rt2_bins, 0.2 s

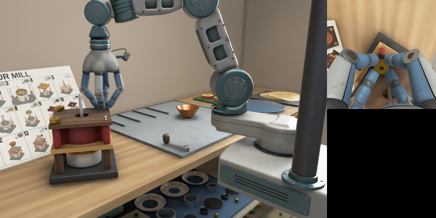R 492 317 183, 0 0 -100, -71 70 0, 21, tips 0 -20 157, 20 0 157, 0 20 158, -20 0 157. Base. Camera -265 817 397, 68 -69 -26, -71 -70 0

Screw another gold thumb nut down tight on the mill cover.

0 128 128 128 128 128 36 246 128 129 127 127 128 127 128 127 127 130 128 127 128 128 128
